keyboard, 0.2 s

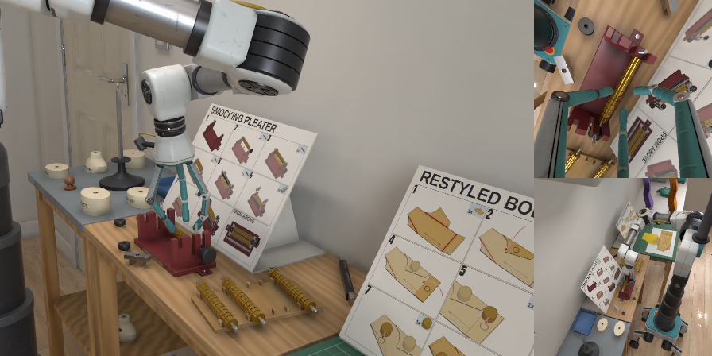R -160 435 1150, 10 98 15, 83 -16 54, 40, tips 0 -27 200, 23 14 200, -23 13 199. Camera 500, 1 28 96, 100 -3 0

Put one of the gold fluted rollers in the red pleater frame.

> d9 r22 s22 i6 e1 l5 x1
